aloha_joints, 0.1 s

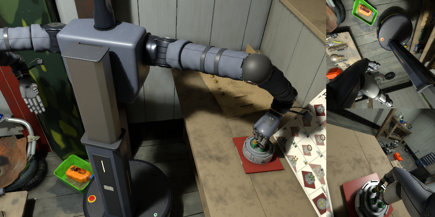R joints 60 119 -108 91 -75 83 -5, 17 -637 894, 0 0 -100, -85 53 0, 6, tips 10 31 124, 16 59 125, 7 45 63, -10 43 56, -22 42 51. L joints 75 122 -126 118 105 -81 37, 11 376 912, -63 -77 -9, -1 -11 99, 96, tips 15 12 123, 21 -106 124, 4 -106 125, -13 -107 122, -28 -104 102. Torso joints 732. Base. Camera -802 -437 1798, 70 19 -69, 25 -97 -1
[1.315, 2.137, -2.201, 2.064, 1.841, -1.422, 0.646, 1.00, 0.015, 0.012, 0.123, 0.021, -0.106, 0.124, 0.004, -0.106, 0.125, -0.013, -0.107, 0.122, -0.028, -0.104, 0.102, 1.043, 2.075, -1.883, 1.589, -1.309, 1.451, -0.079, 0.06, 0.010, 0.031, 0.124, 0.016, 0.059, 0.125, 0.007, 0.045, 0.063, -0.010, 0.043, 0.056, -0.022, 0.042, 0.051, 0.732, 0.000, 0.000, 0.000]

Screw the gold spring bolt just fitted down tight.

[1.315, 2.137, -2.202, 2.064, 1.841, -1.421, 0.646, 1.00, 0.015, 0.012, 0.123, 0.021, -0.106, 0.124, 0.004, -0.106, 0.125, -0.013, -0.107, 0.122, -0.028, -0.104, 0.102, 1.044, 2.075, -1.885, 1.584, -1.303, 1.451, -0.078, 0.11, 0.013, 0.028, 0.124, 0.014, 0.065, 0.125, 0.007, 0.044, 0.067, -0.010, 0.041, 0.062, -0.021, 0.039, 0.056, 0.732, 0.000, 0.000, 0.000]
